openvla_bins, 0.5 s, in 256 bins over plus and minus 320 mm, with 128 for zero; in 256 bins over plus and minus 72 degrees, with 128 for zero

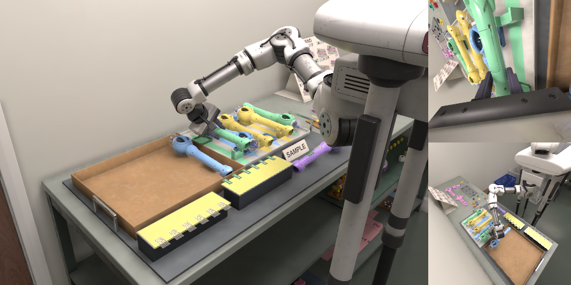R 17 -39 1334, 52 41 75, -52 85 -11, 31. Base. Camera 663, 0 -89 -46

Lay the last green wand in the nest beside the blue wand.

128 135 132 128 128 128 43 128 128 128
